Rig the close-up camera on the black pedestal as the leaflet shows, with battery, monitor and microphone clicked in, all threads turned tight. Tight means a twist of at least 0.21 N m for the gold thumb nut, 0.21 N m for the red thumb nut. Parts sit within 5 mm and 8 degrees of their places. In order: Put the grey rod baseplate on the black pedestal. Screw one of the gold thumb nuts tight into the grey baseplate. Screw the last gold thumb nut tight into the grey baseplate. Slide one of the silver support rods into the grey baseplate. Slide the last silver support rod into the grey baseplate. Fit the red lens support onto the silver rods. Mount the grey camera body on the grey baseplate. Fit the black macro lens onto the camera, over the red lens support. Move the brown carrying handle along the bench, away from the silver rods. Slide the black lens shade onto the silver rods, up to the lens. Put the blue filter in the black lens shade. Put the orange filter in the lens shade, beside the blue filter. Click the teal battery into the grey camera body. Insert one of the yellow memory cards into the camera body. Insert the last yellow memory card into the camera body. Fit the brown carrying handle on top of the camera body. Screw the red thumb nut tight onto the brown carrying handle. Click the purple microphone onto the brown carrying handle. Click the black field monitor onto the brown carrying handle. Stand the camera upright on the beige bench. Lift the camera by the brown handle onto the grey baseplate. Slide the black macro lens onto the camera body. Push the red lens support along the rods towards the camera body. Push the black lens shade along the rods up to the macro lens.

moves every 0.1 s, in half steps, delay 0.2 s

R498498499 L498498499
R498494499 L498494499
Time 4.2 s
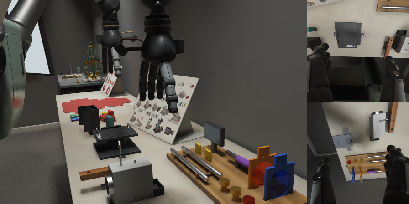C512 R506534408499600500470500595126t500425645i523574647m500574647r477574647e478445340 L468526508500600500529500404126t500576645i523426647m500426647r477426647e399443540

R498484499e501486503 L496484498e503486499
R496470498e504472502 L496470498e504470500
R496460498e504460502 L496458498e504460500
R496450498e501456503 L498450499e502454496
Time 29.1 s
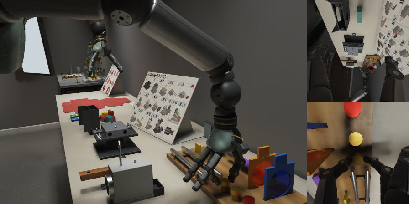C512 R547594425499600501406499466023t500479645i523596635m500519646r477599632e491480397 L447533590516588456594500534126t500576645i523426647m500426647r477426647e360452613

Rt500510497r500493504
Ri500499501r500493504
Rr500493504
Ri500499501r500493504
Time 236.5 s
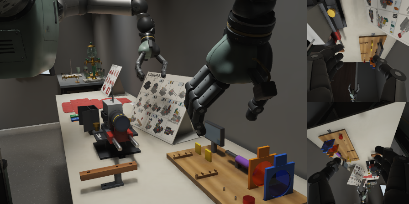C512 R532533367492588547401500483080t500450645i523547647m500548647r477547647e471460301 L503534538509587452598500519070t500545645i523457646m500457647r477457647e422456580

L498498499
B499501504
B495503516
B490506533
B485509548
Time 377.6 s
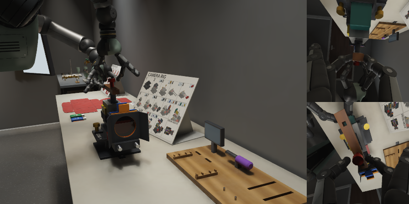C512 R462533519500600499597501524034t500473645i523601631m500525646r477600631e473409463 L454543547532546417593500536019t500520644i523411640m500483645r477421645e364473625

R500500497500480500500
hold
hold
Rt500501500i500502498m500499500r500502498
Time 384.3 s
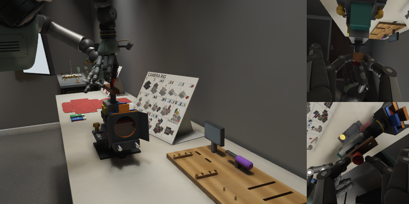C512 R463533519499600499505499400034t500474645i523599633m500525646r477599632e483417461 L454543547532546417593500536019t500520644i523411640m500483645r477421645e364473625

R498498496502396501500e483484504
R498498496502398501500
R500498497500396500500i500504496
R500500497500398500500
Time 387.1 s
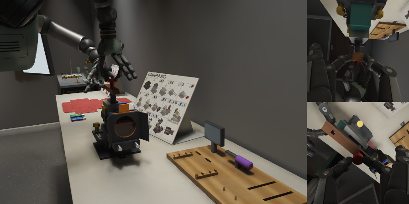C512 R463533519499600499583500444023t500479645i523587641m500519646r477590639e479413461 L454543547532546417593500536019t500519644i523411640m500483646r477422645e364473625

R497498497500612500500i500495502r500499501
R498498499500612500500i500497502r500498501e515518498
R500500497500612500500i500496502
R497498497500610500500r500499500
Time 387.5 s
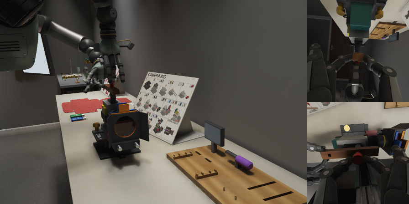C512 R463533519499600499515499401023t500479645i523581644m500519646r477587641e483417461 L454543547532546417593500536019t500519644i523411640m500483646r477422645e364473625

R497498497500610500500i500499500r500499500e514518499
R498500499500612500500i500499500m500482493r500498501
R498498499500610500500i500499500r500496502
R497498497500610500500e513518501
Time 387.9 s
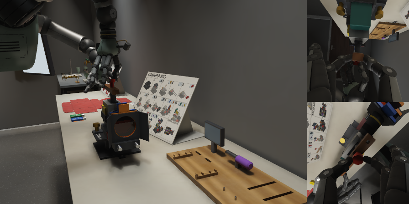C512 R463533519499600499437499423023t500479645i523579645m500519646r477584643e486421460 L454543547532546417593500536019t500519644i523411640m500483646r477422645e364473625

R498500499501610498500
R498500499501610498500
R498498499500610500500r500498501e511518499
R498498499500610500500
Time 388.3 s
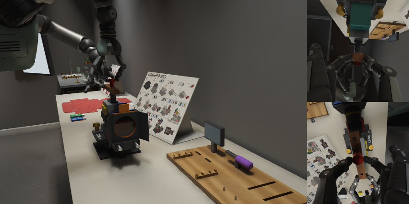C512 R463533519500600500400500496022t500479645i523577645m500519646r477581644e489425459 L454543547532546417593500536019t500519644i523411640m500483646r477422645e364473625

R498500499500610500500
R498500499500610500500e510516501
R500498497500610500500
R500498497500612500500
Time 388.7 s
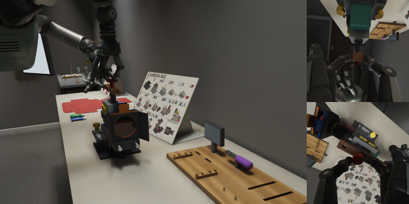C512 R462533519499600499438500579022t500479645i523577645m500519646r477579645e492429459 L454543547532546417593500536019t500519644i523411640m500483646r477422645e364473625

R500500497500608500500e508516499
R500500497500610500500
R498498496500610500500
R500498497500604500500e507516501
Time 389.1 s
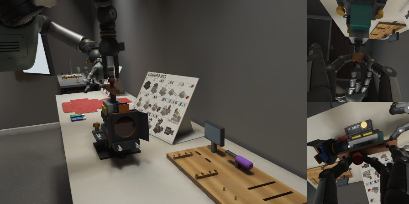C512 R462533519499600499505501600022t500479645i523578645m500519646r477579645e494432459 L454543547532546417593500536019t500519644i523411640m500483646r477422645e364473625

R500500497500562500500
R498498496500522500500
hold
hold
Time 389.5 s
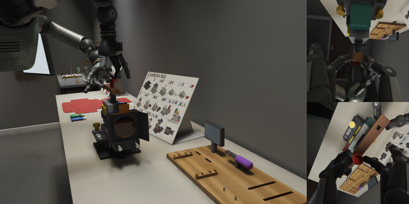C512 R463533519499600499553501585022t500479645i523578645m500519646r477579645e495434458 L454543547532546417593500536019t500519644i523411640m500483646r477422645e364473625

Rt500506498m500491497
R498500496501492498500t500501500m500499500
R500500497501456498500t500499500m500501500
R500498497500418500500e493488505
R500500497500400500500t500499500m500501500
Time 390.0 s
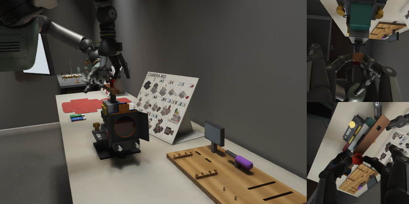C512 R462533519500600500532500595026t500477645i523578645m500521646r477579645e495434458 L454543547532546417593500536019t500519644i523411640m500483646r477422645e364473625

R500500497500398500500t500499500
R500498497500396500500t500496500m500503500e489484504
R497498497500398500500
R497498497500396500500i500502499r500502499
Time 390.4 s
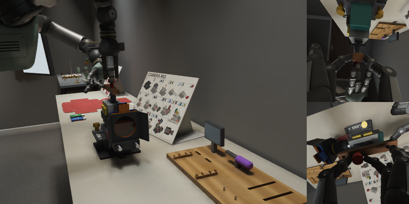C512 R463533519499600499465500594028t500476645i523578645m500522646r477579645e493431459 L454543547532546417593500536019t500519644i523411640m500483646r477422645e364473625

R498498496500396500500t500499500i500512493r500512493e490482502
R501500496500398500500i500514492m500501500r500514492
R500498497500396500500i500514492m500501500r500514492
R500498497500396500500i500514491r500512491e487484502
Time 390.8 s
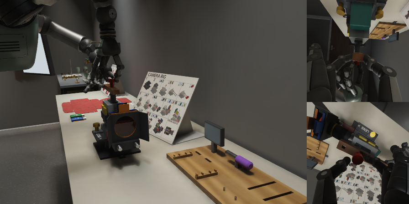C512 R462533519500600499409500542033t500473645i523586641m500524646r477588640e491427459 L454543547532546417593500536019t500519644i523411640m500483646r477422645e364473625

R500498497502396501500i500511492
R498500496500396500500i500508494r500507494e487482502
R498498496500398500500r500508493
R500498497500396500500i500502498r500507494
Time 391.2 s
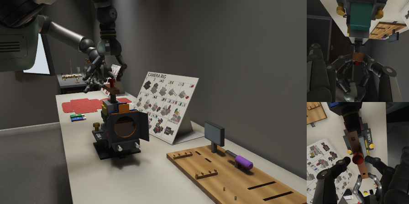C512 R463533519499600499406499465034t500473645i523600631m500525646r477597634e488423459 L454543547532546417593500536019t500519644i523411640m500483646r477422645e364473625

R500498497500396500500r500503497e488484505
R500500497500398500500i500501499
R498500496500398500500i500502498
R498498496502398501500e486484504
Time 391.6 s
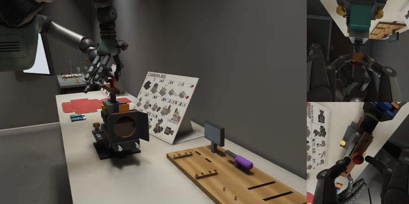C512 R463533519499600499467499406034t500473645i523600632m500525646r477602629e485420460 L454543547532546417593500536019t500519644i523411640m500483646r477422645e364473624

R500498497502396501500i500503497
R498498496500396500500i500504496
R498498496500398500500i500504496e482484505
R500500497500396500500
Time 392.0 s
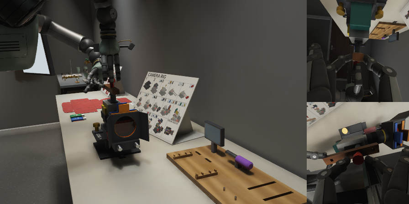C512 R463533519499600499534499406034t500473645i523600632m500525646r477603629e482416461 L454543547532546417593500536019t500519644i523411640m500483646r477422645e364473625

R500498497500396500500
R498498496502398501500e482484505
R498500496502398501500
R500498497500396500500
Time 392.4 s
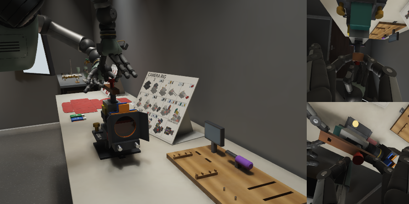C512 R462533519499600499591500458034t500473645i523600632m500525646r477603629e478412462 L454543547532546417593500536019t500519644i523411640m500483646r477422645e364473625

R500498497500396500500
R500498497500396500500
R498500496502406501500e479486508
R500498497503440500500
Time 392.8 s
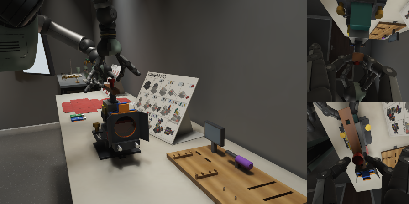C512 R462533519499600499594501534034t500473645i523600632m500525646r477603629e474409464 L454543547532546417593500536019t500519644i523411640m500483646r477422645e364473625

hold
R500498497500498500500
hold
hold
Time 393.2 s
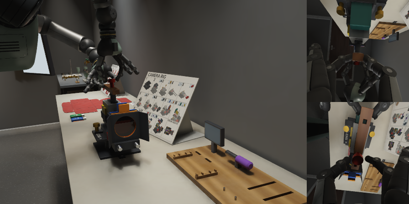C512 R462533519499600500581501558034t500473645i523600632m500525646r477603629e472408464 L454543547532546417593500536019t500519644i523411640m500483646r477422645e364473625

Rt500502500i500503497m500499500
Rt500505500m500495500
Rt500505500
R498500496500502500500t500505500i500503497m500495500
Rt500501500m500499500
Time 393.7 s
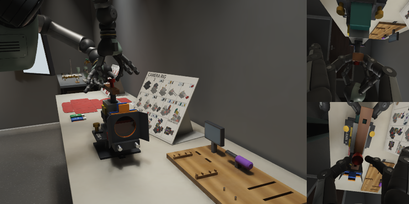C512 R463533520499600499582501558029t500476645i523599632m500522646r477603629e472408464 L454543547532546417593500536019t500519644i523411640m500483646r477422645e364473625

R500498497500510500500t500505498i500502498m500493498r500498502
R500498497500548500500t500509497i500499501m500486495r500494505
R500500497500588500500t500512496i500496503m500483494
R500500497500606500500t500511496i500494504m500484494r500494505
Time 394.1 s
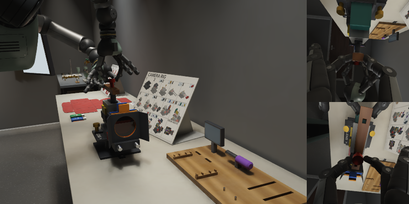C512 R462533519499600499586501550025t500478645i523598633m500520646r477602630e473408464 L454543547532546417593500536019t500519644i523411640m500483646r477422645e364473625

R500498497501608498500t500512496i500494505m500483494r500494505e520516496
R498498496501610498500i500493504r500493505
R497498497500610500500i500493504r500493505
R500500497500612500500i500493504r500493504e518518497
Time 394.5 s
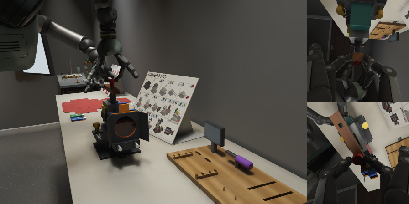C512 R463533519500600500597500474023t500479645i523592638m500519646r477595636e478412462 L454543547532546417593500536019t500519644i523411640m500483646r477422645e364473625

R500498497500612500500i500493504r500493504
R497498497500610500500i500493504r500493504
R497500497500610500500r500493504e517518499
R497500497500612500500
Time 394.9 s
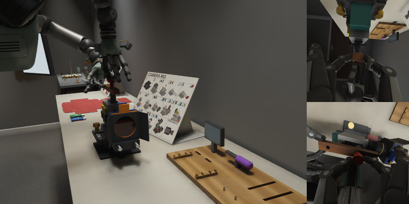C512 R463533519499600499545500411023t500479645i523584642m500519646r477586641e482416461 L454543547532546417593500536019t500519644i523411640m500483646r477422645e364473625

R497498497500612500500
R498498499500608500500e515518498
R498500499500610500500
R497500497501612498500e514518499
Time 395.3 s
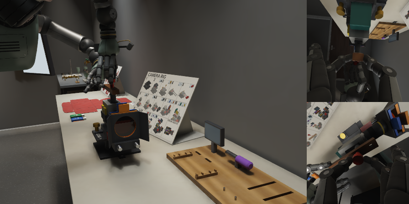C512 R463533519499600499455499411023t500480645i523580645m500520646r477580644e486420460 L454543547532546417593500536019t500519644i523411640m500483646r477422645e364473625

R498498499501612498500
R498500499500610500500e513518501
R498500499500608500500
R498498499500610500500
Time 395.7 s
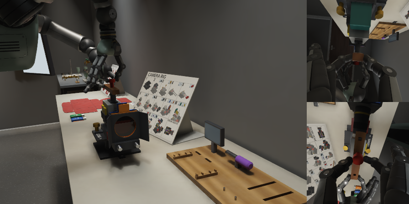C512 R463533519500600499407499464022t500479645i523580645m500519646r477580644e488424460 L454543547532546417593500536019t500519644i523411640m500483646r477422645e364473624

R498500499500612500500e511518499
R498500499501610498500
R498498499501610498500
R498500499500612500500e511518499
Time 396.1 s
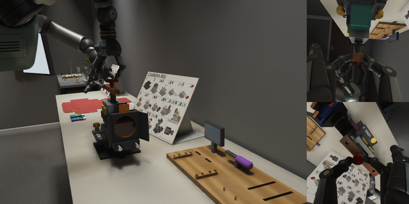C512 R463533519499600499411500545022t500479645i523580645m500519646r477580644e491428459 L454543547532546417593500536019t500519644i523411640m500483646r477422645e364473625

R500500500500612500500
R498500499500610500500
R500500497501608498500e508516499
R500500497500612500500
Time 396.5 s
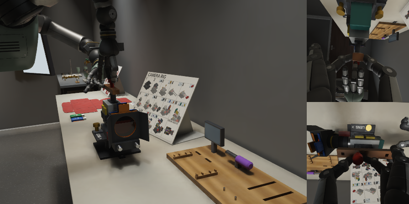C512 R462533519499600499474501597022t500479645i523580645m500519646r477580644e494432459 L454543547532546417593500536019t500519644i523411640m500483646r477422645e364473625

R500500497500604500500
R500500497500566500500e504508501
hold
R500500497500504500500
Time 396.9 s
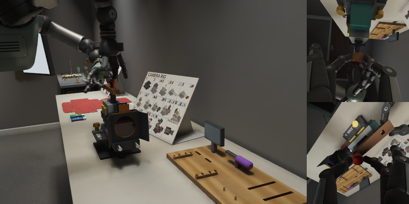C512 R462534519499600499549501587022t500479645i523580645m500519646r477580644e495435459 L454543547532546417593500536019t500519644i523411640m500483646r477422645e364473625

Rt500508498i500498500m500488496r500499500
Rt500509497m500486495
Rt500507498i500499500m500489496
Rt500503499i500501500m500496499r500501500
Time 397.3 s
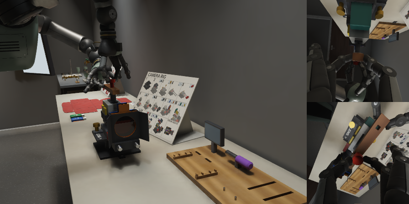C512 R462533520499600499552501585023t500479645i523578645m500519646r477579645e495435459 L454543547532546417593500536019t500519644i523411640m500483646r477422645e364473625

R498500496501492498500t500500499i500502500m500501500
R498500496501454498500t500499500
R500500497500416500500m500501500
R500498497500400500500t500499500e490484502
R500498497500394500500t500497500m500503500
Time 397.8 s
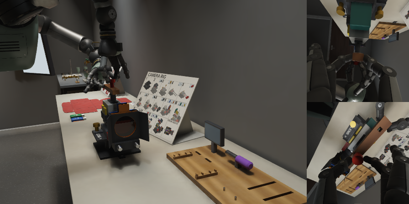C512 R462534519500600500531500595026t500477645i523580645m500521646r477580645e494434459 L454543547532546417593500536019t500519644i523411640m500483646r477422645e364473625

R498498496500396500500t500496500
R498498496500396500500e490482502
R500498497500396500500t500498500i500511494m500502500r500511494
R500498497500396500500i500517490r500513492
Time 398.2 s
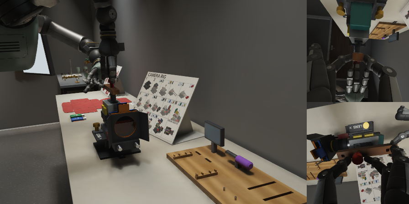C512 R463534519500600500446500584032t500474645i523580645m500523646r477580645e492430459 L454543547532546417593500536019t500519644i523411640m500483646r477422645e364473625

R500500497500394500500i500516489r500511493e490486502
R500500497500396500500i500512491r500511491
R498498496500396500500i500508493r500512491
R498498496500398500500e489482504
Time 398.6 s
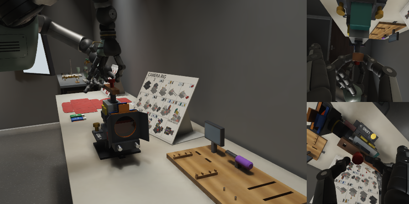C512 R463534519500600499404500529034t500473645i523595635m500524647r477590639e490426459 L454543547532546417593500536019t500519644i523411640m500483646r477422645e364473625

R500500497500396500500i500503497r500507494
R498498499500396500500
R498498496500396500500r500504496e486484504
R498498496500394500500
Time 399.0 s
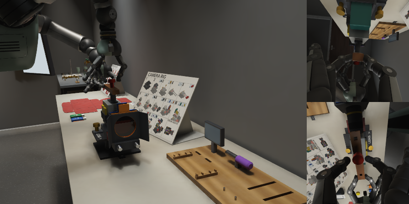C512 R463534519500600499412499453034t500473645i523601630m500525647r477599633e488423460 L454543547532546417593500536019t500519644i523411640m500483646r477422645e364473624

R500498497502396501500r500503498e486482504
R500500497502398501500
R498500496500394500500r500504496
R498498496500394500500
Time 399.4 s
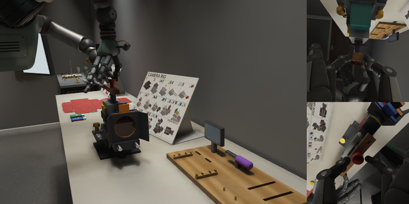C512 R463533520499600500472499404034t500473645i523602629m500525647r477599632e484419461 L454543547532546417593500536019t500519644i523411640m500483646r477422645e364473625

R500498497500394500500r500502498e482482505
R500498497500396500500
R498498496500394500500
R498498496502396501500e482484505
